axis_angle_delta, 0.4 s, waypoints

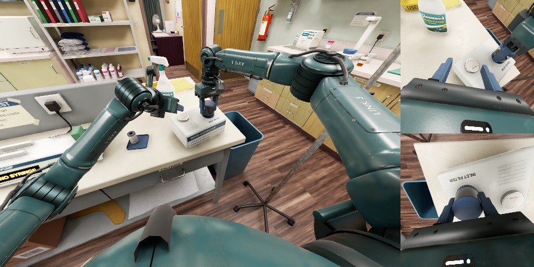R 589 -174 115, 0 1 -100, -33 94 0, 54. L 568 -21 163, 68 -39 -62, -51 -86 -1, 66. Base. Camera 110 -19 437, 71 -18 -68, -24 -97 0

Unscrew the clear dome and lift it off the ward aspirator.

right position: 0.0 -0.3 0.0; rotation: 0.00 0.00 1.00 9.8; gripper: 4.8
left position: 0.0 -0.1 0.0
